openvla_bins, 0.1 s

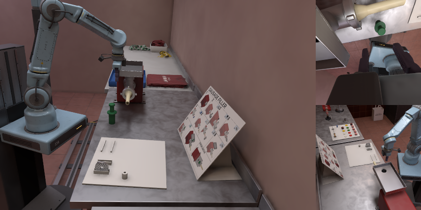R -217 -158 1354, -8 91 40, 6 41 -91, 52. Base. Camera 1487, 7 -92 -39

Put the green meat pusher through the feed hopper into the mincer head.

122 147 131 128 128 128 184 128 128 128
